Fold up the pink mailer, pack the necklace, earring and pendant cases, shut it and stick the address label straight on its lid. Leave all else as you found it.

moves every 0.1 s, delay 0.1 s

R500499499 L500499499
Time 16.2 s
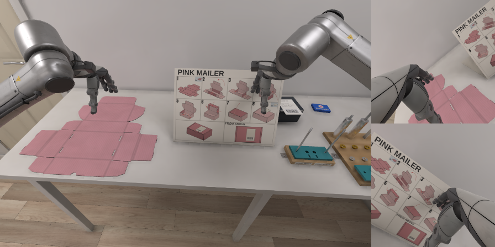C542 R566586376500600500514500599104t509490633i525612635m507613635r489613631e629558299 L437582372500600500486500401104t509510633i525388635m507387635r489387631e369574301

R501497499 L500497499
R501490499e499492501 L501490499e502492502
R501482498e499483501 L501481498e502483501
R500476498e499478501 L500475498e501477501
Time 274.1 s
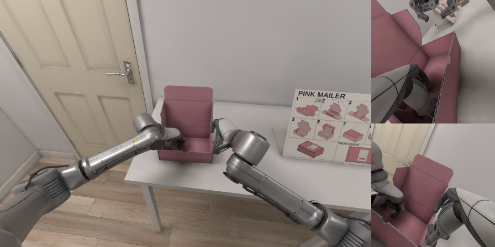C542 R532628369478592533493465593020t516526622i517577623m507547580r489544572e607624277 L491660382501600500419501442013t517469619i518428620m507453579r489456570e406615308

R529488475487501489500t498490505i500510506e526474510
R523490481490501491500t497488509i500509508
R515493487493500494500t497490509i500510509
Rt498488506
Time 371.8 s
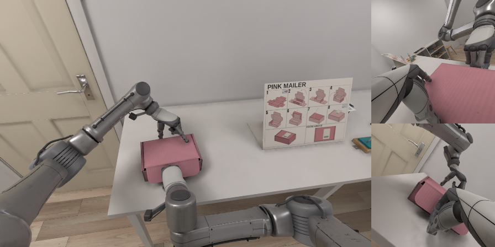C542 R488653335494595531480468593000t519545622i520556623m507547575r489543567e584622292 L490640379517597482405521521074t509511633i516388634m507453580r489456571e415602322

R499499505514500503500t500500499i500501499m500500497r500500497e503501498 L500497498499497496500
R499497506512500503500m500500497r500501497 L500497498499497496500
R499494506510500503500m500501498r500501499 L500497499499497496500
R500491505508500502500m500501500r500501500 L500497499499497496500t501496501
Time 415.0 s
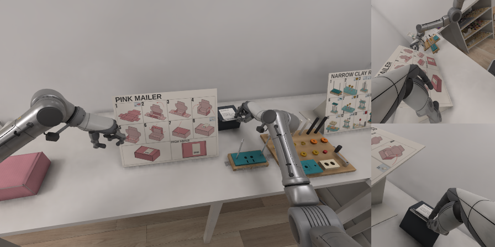C542 R566638413465584541469448580000t517542633i518557636m507547579r489543570e586625288 L435623356499600505404500474019t516474622i517425624m507453580r489457572e364592279

Rt503528487i507466481m500500497r500500497
Rt503527487m500500497r500500497
Rt503527487i507468482m500500497r500500497
Rt503527487m500500497r500501497
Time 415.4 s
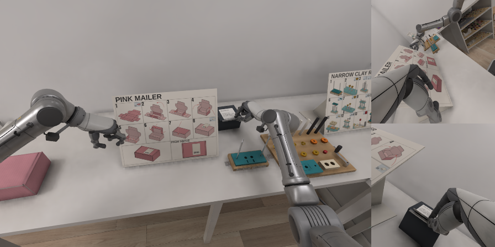C542 R566637413465584541469448579000t517543633i518555635m507547575r489544566e586625288 L436623356499600505404500474019t516474622i517425624m507453580r489457572e364592279

Rt502527487m500500497r500501497
R501500497t502527487m500500497r500501497
R501496498499499500500t502527487m500500497r500501498
R501491500498496501500t502527487i507467481m500501497r500501498
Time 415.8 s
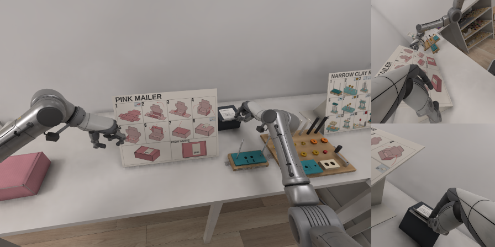C542 R566637413465584541469448579000t517543633i518555635m507547571r489545562e586625287 L436623356499600505404500474019t516474622i517425624m507453580r489457572e364592279

R502487503497493504500t502526487r500501499
R502485507497490506500t502525488m500501498r500501499
R501482511496487508500t502525488m500501499
R501481513495485510500t502525488
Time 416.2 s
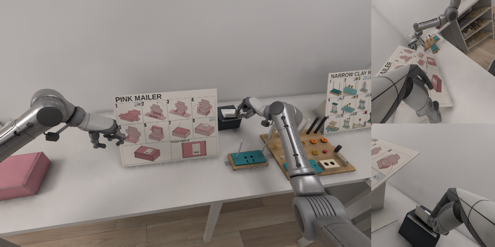C542 R566632415457583535464449578000t518545632i518554635m507548568r489546560e590618293 L435623356499600505404500474019t516474622i517425624m507453580r489457572e363592279

R502480513495486512500t502525488
R501478512495489513500t502525488
R500476508497495511500t502525488
R500474504500500509500t501525488i507467481
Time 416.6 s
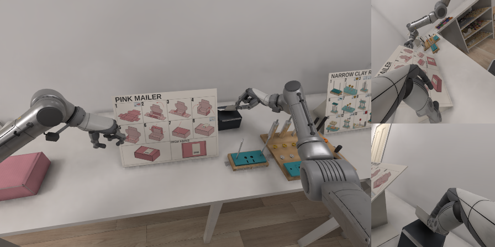C542 R565624420437576518457447574000t518545632i518554635m507549568r489546560e592597309 L435623356499600505404500474019t516474622i517425624m507453580r489457572e363592279

R502474498502502509500t501525488
R503471493505503511500t501525488
R504471488507504511500t501525488
R504471484508504511500t501525488
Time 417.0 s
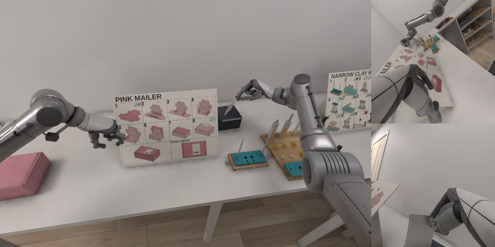C542 R565612421427565521467439572000t518544632i518554635m507549568r489546560e593597309 L435623356499600505404500474019t516474622i517425624m507453580r489457572e363592279

R503479479506502508500t501525488
R502489473503502505500t501525488
R501493462502502505500t501525489
R501492451502502505500t501525489
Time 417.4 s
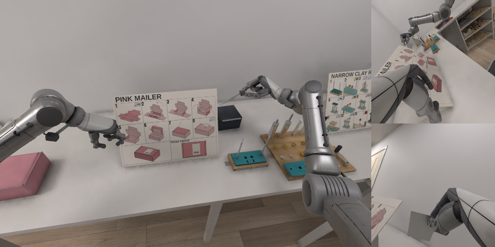C542 R566602411422554530478430568000t518544632i518554635m507549568r489546560e594615295 L435623356499600505404500474019t516474622i517425624m507453580r489457572e363592279

R501492447501503505500t501525488
R498493447501503506500t501525488
R493496447502502507500t501525488
R488499449502502506500t501525488e483531458
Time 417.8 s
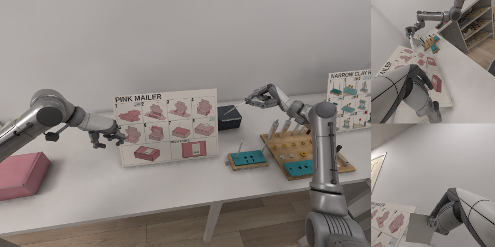C542 R566599392420549535486428568000t518544633i518554635m507549568r489546560e594628280 L435623356499600505404500474019t516474622i517425624m507453580r489457572e363592279

R480501453501503507500t501525488e477529459
R472504457501504507500t501525488e487524455
R464508464502503507500t501525488e495519455
R459511470502503507500t501525488e493515461
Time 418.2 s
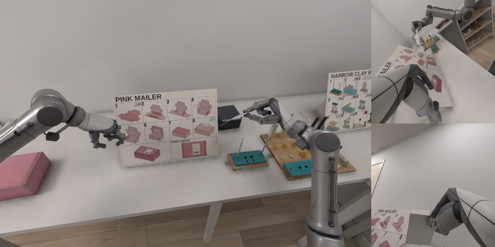C542 R557599372418540541496425566000t518544633i518554635m507549568r489546560e587640260 L435623356499600505404500474019t516474622i517425624m507453580r489457572e364592279

R455512476502503506500t501525488e492511467
R453512481502503505500t501525488e493507473
R453513484502502505500t501525488e492506479
R453513485501502506500t501525488i507467480e488506482
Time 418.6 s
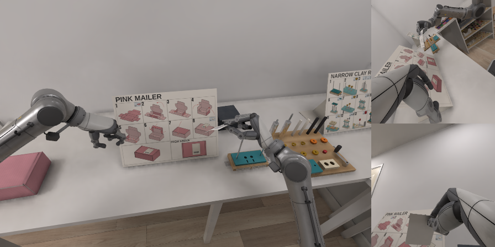C542 R538604362417532546506424564000t518544633i518554635m507549568r489546560e584646245 L435623356499600505404500474019t516474622i517425624m507453580r489457572e364592280

R453513486501503505500t501525488e482506485
R454512486502503504500t500525488e474506486
R463509489502502504500t501525488
R474506492501501503500t501525488
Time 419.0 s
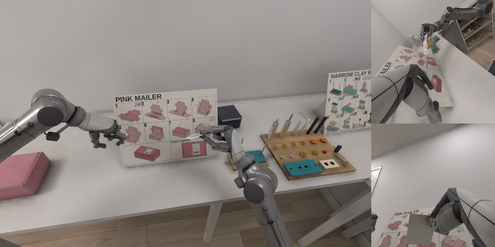C542 R514610356417524551515423562000t518544633i518554635m507549568r489546560e572649236 L436623356499600505404500474019t516474622i517425624m507453580r489457572e364592280

R487503496t500525488
R497501498500500501500t500525488
R501499499t500525488
Rt500525488
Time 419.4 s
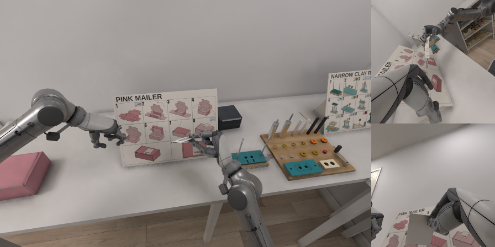C542 R509612355417522552517423561000t518544633i518554635m507549568r489546560e569649235 L436623356499600505404500474019t516474622i517425624m507453580r489457572e364592280

Rt500525488
Rt500525488 B499503500
Rt500525488 B497508500
Rt500525488 B494515500
